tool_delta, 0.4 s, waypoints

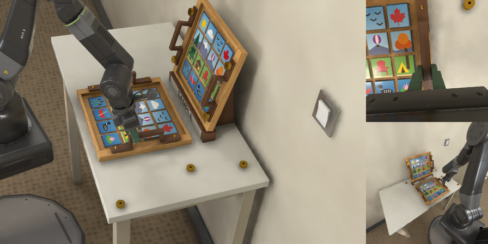R -57 1125 1164, 24 97 9, 34 0 -94, 17. Base. Camera 2019, 5 67 74, 100 -8 0

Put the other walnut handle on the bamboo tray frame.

R498500506500500500515 B500500500
